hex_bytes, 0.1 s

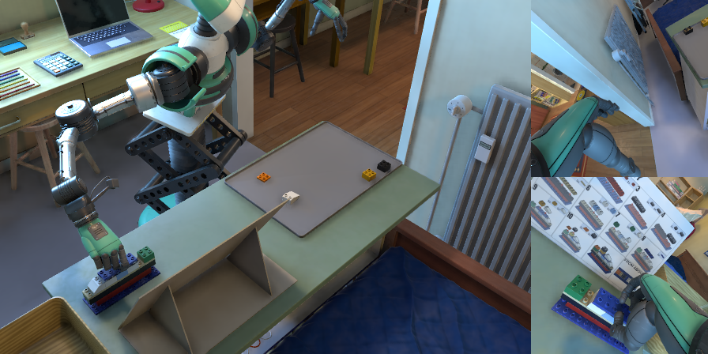R -356 1039 894, 7 99 -8, 71 -11 -70, 7, tips 17 32 105, 18 62 108, 6 45 63, -10 43 56, -22 42 51. L 245 905 1933, 0 100 0, -92 0 38, 96, tips 15 12 123, 21 -106 124, 4 -106 125, -13 -107 122, -28 -104 102. Base. Camera 1115, 1 64 77, 100 -1 0

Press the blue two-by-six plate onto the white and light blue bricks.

7FD7FF8057FE803819FFF800800800800800800800800800800800800800800800800800800800800800000800800800800800800800800800800800800800800800800800800
